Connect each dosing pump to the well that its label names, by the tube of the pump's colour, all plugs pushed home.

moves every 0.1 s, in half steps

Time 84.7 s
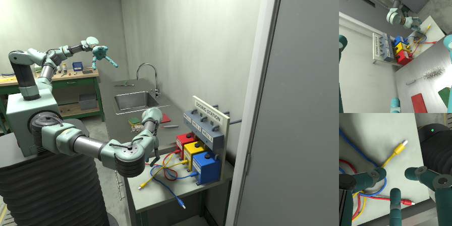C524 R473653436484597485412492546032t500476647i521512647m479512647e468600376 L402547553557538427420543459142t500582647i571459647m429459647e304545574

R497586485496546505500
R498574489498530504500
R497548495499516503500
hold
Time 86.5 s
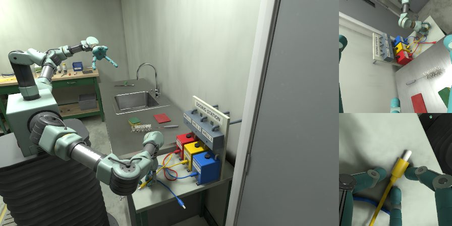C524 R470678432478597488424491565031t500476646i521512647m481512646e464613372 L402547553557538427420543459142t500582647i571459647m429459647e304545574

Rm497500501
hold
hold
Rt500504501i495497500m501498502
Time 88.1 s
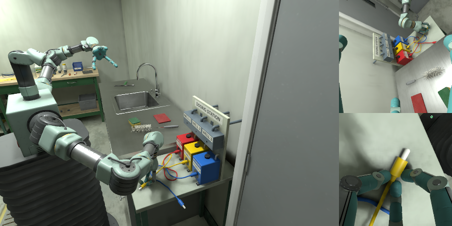C524 R470678432478597487424491565012t500484646i515509647m493505647e464613372 L402547553557538427420543459142t500582647i571459647m429459647e304545574

Rm504497500
Rm504497500
Rm504496500
Rm505496500
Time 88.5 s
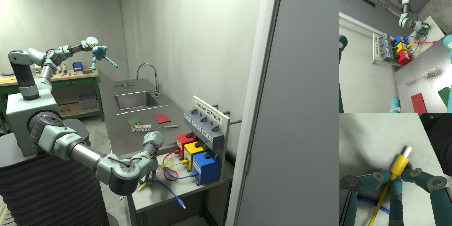C524 R470678432478597487424491565010t500483646i515509647m497503647e464613372 L402547553557538427420543459142t500582647i571459647m429459647e304545574

Rt500510496i486491492m513491490
Rt500524486i469482476m528482472
Rt500535475i460477460m538477451
Rt500534475m538477450
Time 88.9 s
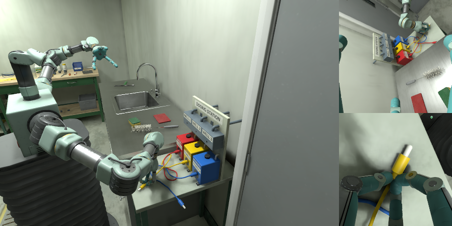C524 R470679432478597487424491565000t500487644i507504643m498502646e464613372 L402547553557538427420543459142t500582647i571459647m429459647e304545574

Rt500533476i466480464m538477452
R494504499500500500500
hold
hold
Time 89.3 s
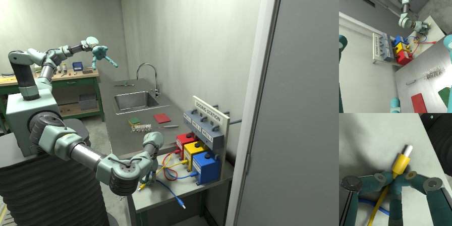C524 R470679432478597487424492565000t500487644i507504643m498502646e464613372 L402547553557538427420543459142t500582647i571459647m429459647e304545574

hold
R496498498
R496488498
R496464498500494500500
R498436501502486499500t500531478i468481467m537478455
R499408506504470495500t500526483i472484475m533480465
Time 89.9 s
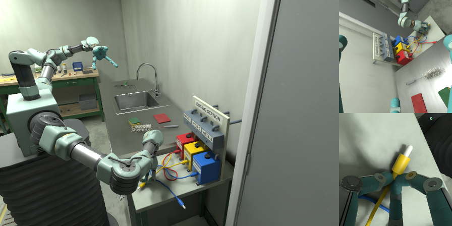C524 R470675432479597487423492563000t500487644i507504643m498502646e464611371 L402547553557538427420543459142t500582647i571459647m429459647e304545574

R501392512506456491500t500523486i475485479m530482469
R504390517508446490500
R504394521508440490500
R508406526509436492500
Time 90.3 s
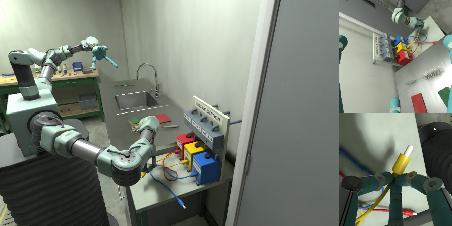C524 R470658434487598486408494540000t500487644i507504643m498502646e467602373 L402547553557538427420543459142t500582647i571459647m429459647e304545574

R508416531509434492500
R511426531510434493500
R512434533511434495500
R513440534509434496500
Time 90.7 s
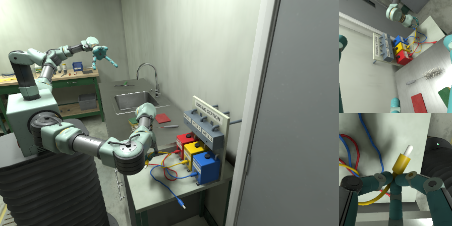C524 R473646439496599488400497503000t500487644i507504643m498502646e469595376 L402547553557538427420543459142t500582647i571459647m429459647e304545574

R514444536508434497500
R516450538506432498500
R517452539507432500500
R518458541504432499500
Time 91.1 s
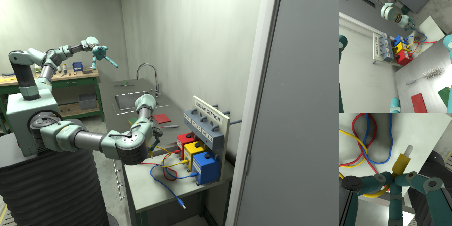C524 R475638446501600492406498466000t500487644i507504643m498502646e471589381 L402547553557538427420543459142t500582647i571459647m429459647e304545574

R521458542504432499500
R522462543502432499500
R522464543502432499500
R523468545501434497500
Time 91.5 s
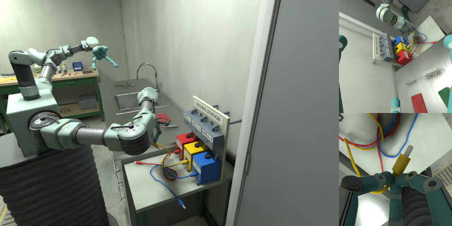C524 R479632453503600494425499434000t500487644i507504643m498502646e472583387 L402547553557538427420543459142t500582647i571459647m429459647e304545574

R524470547499434496500
R526472545498434494500t500525484i473484476m532481466
R527474547498432494500t500528481i470482472m535479461
R529478548497432492500t500531477i467481466m537478454
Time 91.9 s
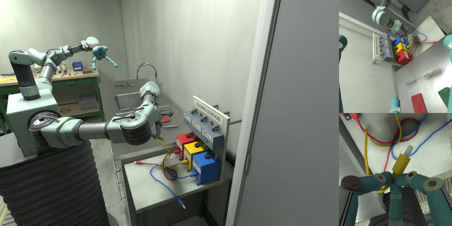C524 R484627461508600495454499411000t500487644i507504643m498502646e473578394 L402547553557538427420543459142t500582647i571459647m429459647e304545574

R532480548497432492500t500532476i466480464m539477451
R533482550498434489500
R537484552499434488500
R543486553501434487500
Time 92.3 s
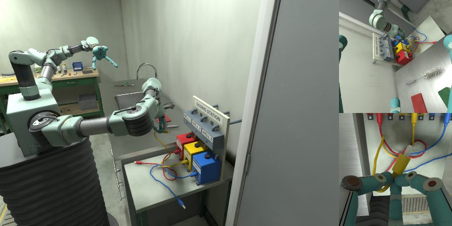C524 R490625469514599498490499400000t500487644i506504642m498502646e473574401 L402547553557538427420543459142t500582647i571459647m429459647e304545574

R548488554503434486500t500528481i470482471m535479460
R557492556504438488500t500523486i475485479m531482469
R563496559505444489500
R571502556504458492500
